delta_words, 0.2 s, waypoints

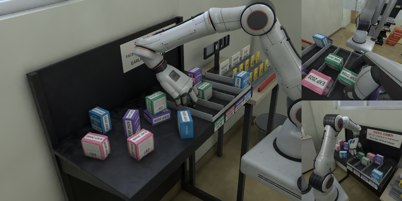R 94 607 1111, 10 89 44, 78 21 -59, 57, tips 21 27 177, 33 105 178, 9 106 178, -14 57 93, -30 56 84. Base. Camera 651, -4 48 88, 100 8 0

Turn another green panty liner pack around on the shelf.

R right 0 open 6t500497500i500503500m500503500l500500500
